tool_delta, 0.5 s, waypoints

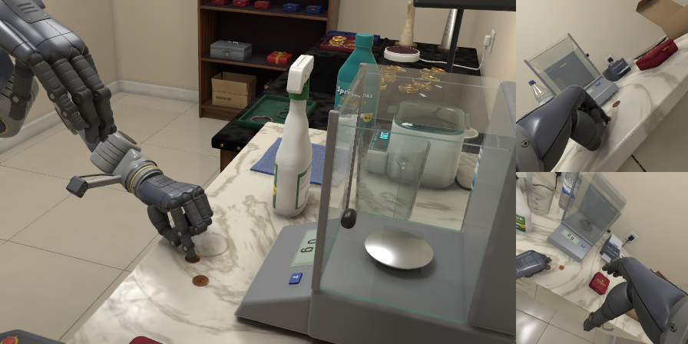R -214 218 557, 0 100 0, 95 0 -32, 96, tips 15 -12 123, 21 106 124, 4 106 125, -13 107 122, -28 104 102. L -85 477 672, 46 77 -44, -56 63 53, 0, tips 21 -44 80, 17 -47 124, 6 -44 75, -10 -40 66, -22 -38 59. Camera 488, 2 45 89, 100 -4 0

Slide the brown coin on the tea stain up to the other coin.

R499501500500500500500 L514484518500500500500t500500500i499500500m500500500r500500500l500500500
